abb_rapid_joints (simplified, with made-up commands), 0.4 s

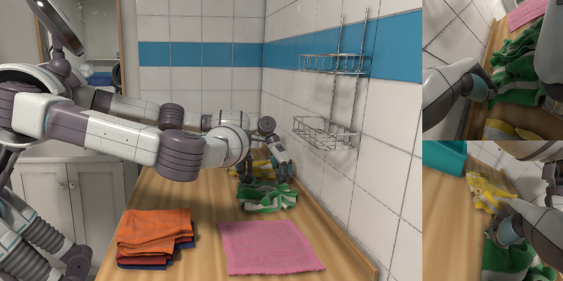R joints 105 29 -90 84 -107 45 -172, 834 41 23, 2 1 -100, 63 77 2, 0, tips 21 57 149, 30 67 154, 6 63 152. L joints 101 6 -55 29 84 -65 -64, 999 8 25, 9 1 -100, -29 96 -2, 0, tips 20 -57 152, 31 -65 155, 6 -61 155. Torso joints 412. Base. Camera 414 -1132 543, 22 94 -26, 97 -22 1
T_ROB_R: MoveAbsJ [105.3,28.6,-89.7,84.1,-106.8,44.7,-172.2], v10, fine, tool0;
T_ROB_R: g_MoveTo 0.0;
T_ROB_R: Set_thumb [21.0,56.6,149.3];
T_ROB_R: Set_index [30.4,67.2,153.5];
T_ROB_R: Set_middle [5.8,63.0,151.6];
T_ROB_L: MoveAbsJ [100.6,5.7,-54.6,28.8,83.5,-64.7,-64.4], v10, fine, tool0;
T_ROB_L: g_MoveTo 0.0;
T_ROB_L: Set_thumb [20.0,-57.1,152.3];
T_ROB_L: Set_index [31.5,-64.7,155.0];
T_ROB_L: Set_middle [6.2,-61.4,154.6];
Set_torso [411.9];
Set_base [0.0,0.0,0.0];

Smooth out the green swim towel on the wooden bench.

T_ROB_R: MoveAbsJ [106.8,30.4,-89.2,87.9,-107.6,46.7,-169.1], v80, fine, tool0;
T_ROB_R: Set_thumb [24.2,69.7,144.0];
T_ROB_R: Set_index [29.4,53.9,148.1];
T_ROB_R: Set_middle [6.0,61.1,150.7];
T_ROB_L: MoveAbsJ [100.7,8.0,-54.6,34.7,82.5,-66.4,-60.1], v80, fine, tool0;
T_ROB_L: Set_thumb [23.9,-79.7,142.2];
T_ROB_L: Set_index [29.0,-47.6,147.6];
T_ROB_L: Set_middle [6.6,-53.2,150.0];
Set_base [-0.2,0.0,0.0];
